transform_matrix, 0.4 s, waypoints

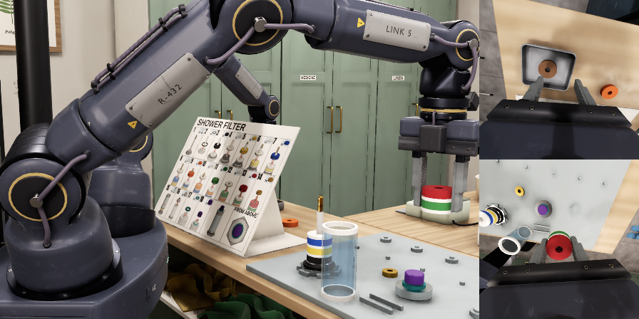R 607 -115 190, 0 0 -100, 76 -64 -1, 44. L 372 580 69, 0 0 -100, 65 -76 0, 62. Base. Camera 324 -890 365, -1 99 -15, 100 1 0
right matrix: 0.644 0.765 -0.004 0.607 0.765 -0.644 0.004 -0.115 0.001 -0.006 -1.000 0.190; gripper: 0.044
left matrix: 0.764 0.645 -0.001 0.372 0.645 -0.764 -0.001 0.580 -0.002 0.000 -1.000 0.069; gripper: 0.062
base: 0.000 0.000 0.000

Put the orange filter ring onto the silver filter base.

right matrix: 0.644 0.765 -0.004 0.608 0.765 -0.644 0.005 -0.116 0.001 -0.006 -1.000 0.189; gripper: 0.034
left matrix: 0.378 0.926 -0.004 0.431 0.926 -0.378 0.002 0.441 0.001 -0.005 -1.000 0.060
